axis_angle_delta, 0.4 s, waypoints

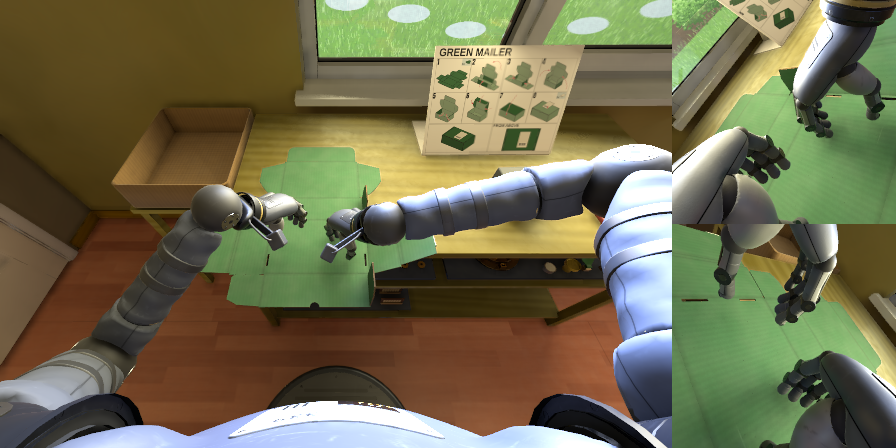R 458 -13 26, -1 -1 -100, 83 56 -1, 50, tips 15 14 124, 21 79 125, 4 79 125, -12 80 122, -27 82 109. L 466 106 71, 3 -2 -100, -81 58 -4, 51, tips 15 -13 124, 21 -80 125, 4 -79 126, -12 -80 122, -28 -82 109. Base. Head 0 54. Camera 123 -1 584, 58 0 -81, 0 -100 0

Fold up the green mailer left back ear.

right position: -0.1 0.1 -1.9; rotation: -0.60 -0.36 0.72 0.1; gripper: 5.0; thumb: 0.0 0.1 0.0; ring: 0.0 0.0 0.0; little: 0.0 0.0 0.0
left position: 3.2 3.5 0.4; rotation: -0.48 -0.62 -0.62 14.8; gripper: 5.0; thumb: 0.0 0.0 0.0; middle: 0.0 0.0 0.0; ring: 0.0 0.0 0.0; little: 0.0 0.0 0.0
base: 0.0 0.0 0.0
